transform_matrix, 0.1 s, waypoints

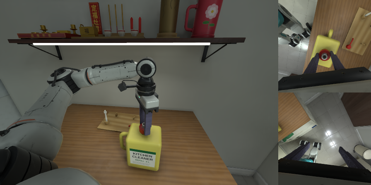R 385 -270 1152, 0 0 -100, 0 -100 0, 128. L 388 303 1006, 0 0 -100, 44 90 0, 48. Base. Head 47 25. Camera 133 67 1331, 62 66 -42, 73 -69 0
right matrix: 1.000 -0.001 0.001 0.385 -0.001 -1.000 0.000 -0.270 0.001 0.000 -1.000 1.152; gripper: 0.128
left matrix: -0.896 0.444 0.000 0.388 0.444 0.896 0.001 0.303 0.001 0.001 -1.000 1.006; gripper: 0.048
base: 0.000 0.000 0.000
head: 0.816 0.429

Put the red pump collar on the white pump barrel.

right matrix: 1.000 -0.001 0.001 0.386 -0.001 -1.000 0.000 -0.269 0.001 0.000 -1.000 1.152
left matrix: -0.879 0.477 -0.006 0.387 0.477 0.879 0.007 0.302 0.009 0.004 -1.000 1.004; gripper: 0.038
base: 0.000 0.000 -0.001
head: 0.812 0.429
